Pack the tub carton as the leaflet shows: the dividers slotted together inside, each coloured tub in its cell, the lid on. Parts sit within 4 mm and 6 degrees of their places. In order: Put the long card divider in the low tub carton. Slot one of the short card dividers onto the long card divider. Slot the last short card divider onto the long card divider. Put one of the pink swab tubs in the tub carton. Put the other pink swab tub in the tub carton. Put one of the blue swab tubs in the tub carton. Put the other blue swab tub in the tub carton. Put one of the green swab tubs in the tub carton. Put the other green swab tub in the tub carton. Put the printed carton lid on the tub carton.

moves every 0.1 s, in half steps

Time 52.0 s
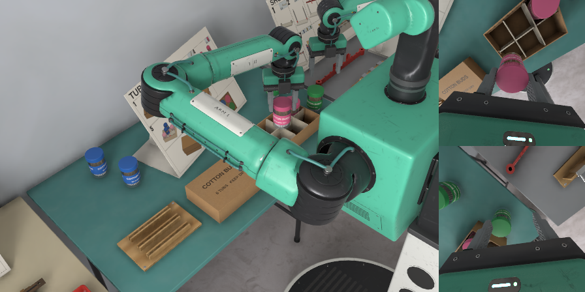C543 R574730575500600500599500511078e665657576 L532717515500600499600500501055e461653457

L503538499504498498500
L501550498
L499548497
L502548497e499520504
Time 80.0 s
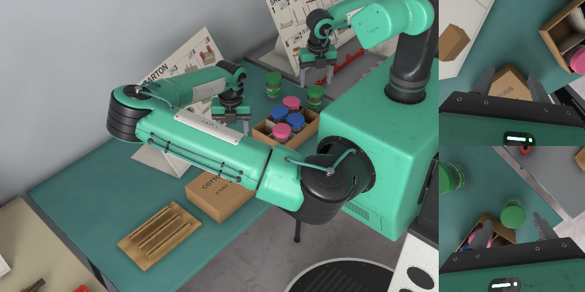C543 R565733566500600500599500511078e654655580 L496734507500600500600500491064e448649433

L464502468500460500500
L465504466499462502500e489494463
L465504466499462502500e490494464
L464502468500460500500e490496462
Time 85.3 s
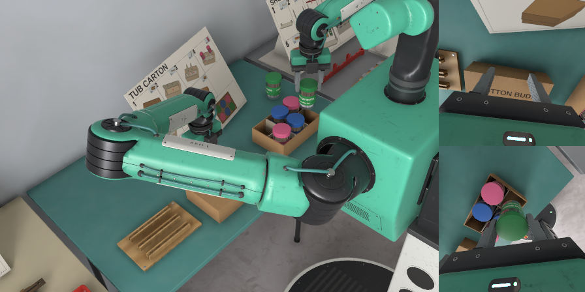C543 R554719539500600500600500501054e635642580 L474741489500600500570500571064e442651409

R504546498
R501548498
R501548498e484518506
R501546498e482518505
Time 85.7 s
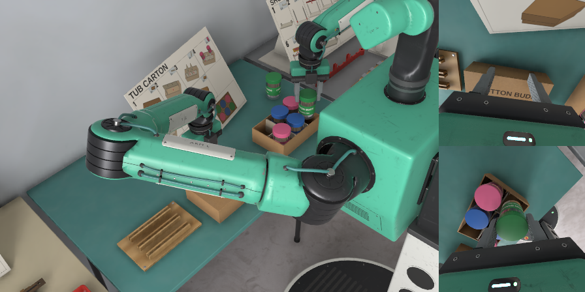C543 R555728539500600499600500501054e633647582 L474741489500600500570500571064e442651409

R501550498e481522506
R501554498e483524508
R501544498
R501530498
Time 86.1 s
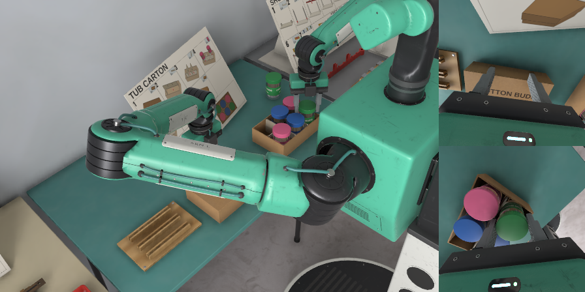C543 R555740539500600499600500501054e629651583 L474741489500600500570500571064e442651409

R501516498
R501508498
R501502498
hold
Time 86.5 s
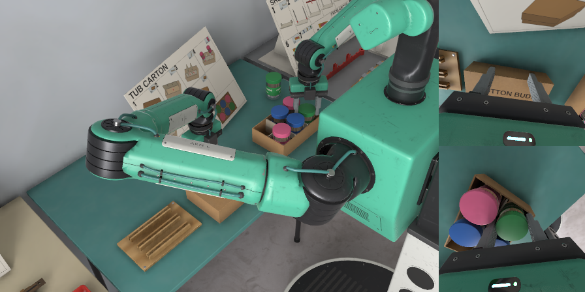C543 R555743539500600499600500501054e628652583 L474741489500600500570500571064e442651409

hold
R501498498500500500514
hold
hold
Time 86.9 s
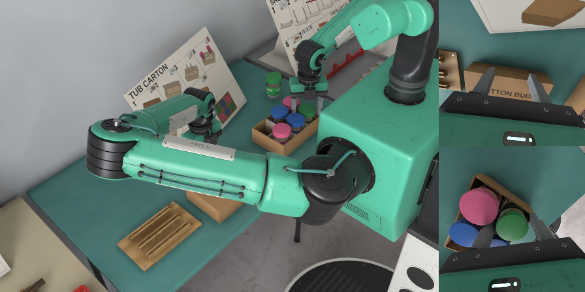C543 R555743539500600499600500501068e628653583 L474741489500600500570500571064e442651409

hold
R501496498
R501478498
R499456502500500500510
R490442522500502500500
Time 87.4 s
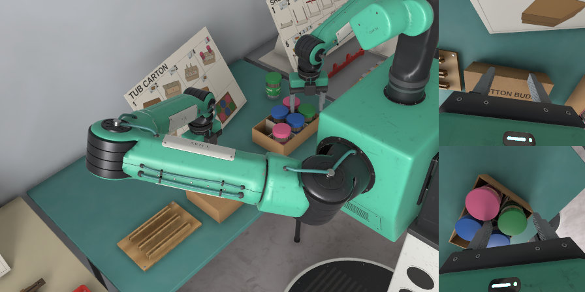C543 R554737540500600499600500501078e630651583 L474741489500600500570500571064e442651409

R477442547500506500500
R468458572500508500500e508484496
R460476587500508500500e497492498
R456490593502508501500e487502501 Le503496507
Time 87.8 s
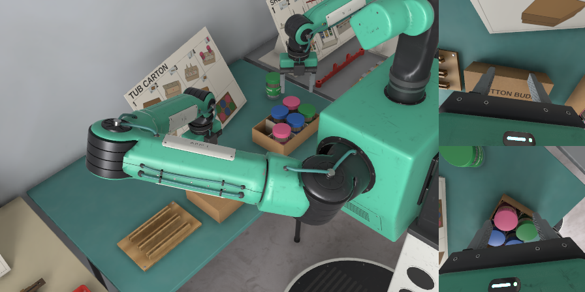C543 R547730556500600499600500495078e632648582 L474741489500600500570500571064e442651409

R455494595502510501500e479506503
R455494595502510501500
R456496593503508499500
R458500590503508499500
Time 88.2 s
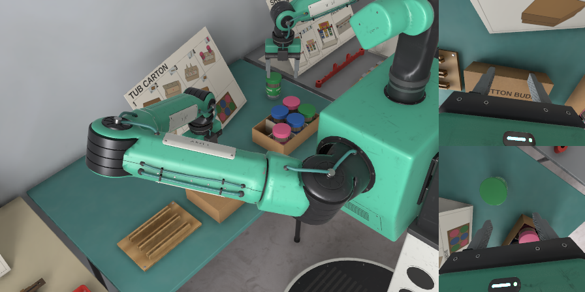C543 R538729576500600499599500489078e628649583 L474741489500600500570500571064e442650410

R461506582502508501500
R473518561502506501500
R482524536502504501500e473510501
R493516514
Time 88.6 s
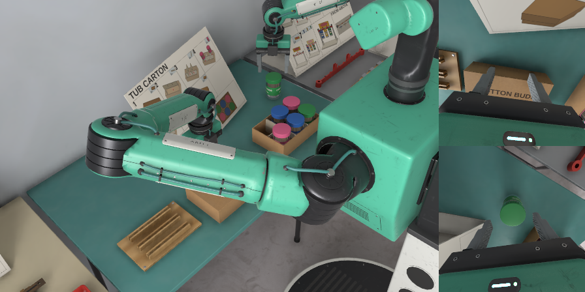C543 R532733587500600499599500485078e622652583 L474741489500600500570500571064e442650410

R498504503
L501498498
hold
hold
R505508496
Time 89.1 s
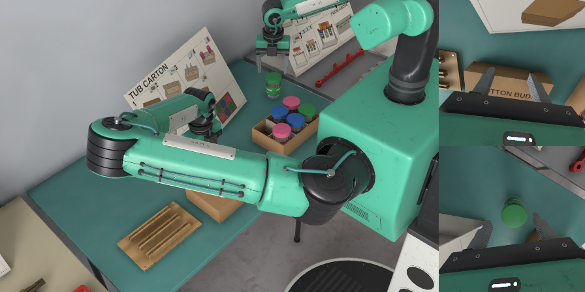C543 R532734588500600500599500485078e622652583 L474741489500600500570500571064e442651410

R509522494500502500500
R508536496
R504544498
R501538498
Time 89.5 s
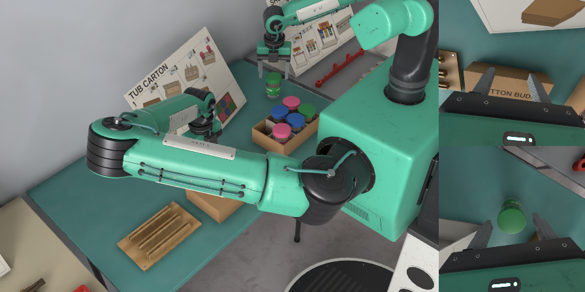C543 R533741587500600500599500484078e621655584 L474741489500600500570500571064e442651410

R501524498
hold
R501500498
R501498498500500500470
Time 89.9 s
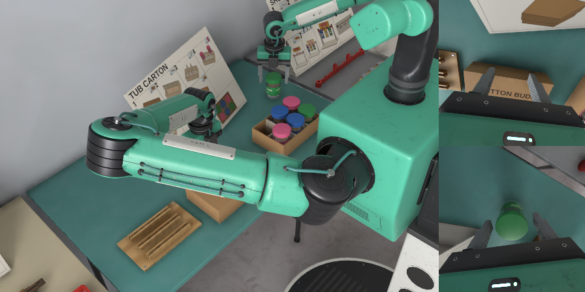C543 R533744587500600500599500484078e621657584 L474741489500600500570500571064e442651410

hold
hold
hold
R501494498
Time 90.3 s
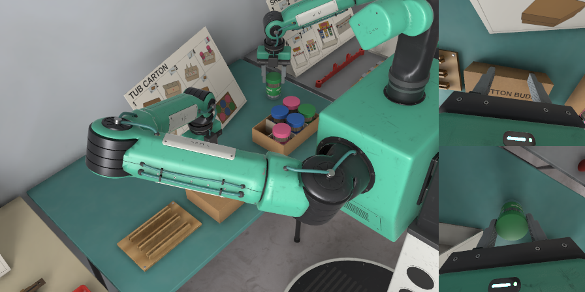C543 R533744587500600500599500484054e621657584 L474741489500600500570500571064e442651410

R499474497
R499450494502498501500
R498424482502496501500e505464493
R498412464500494500500
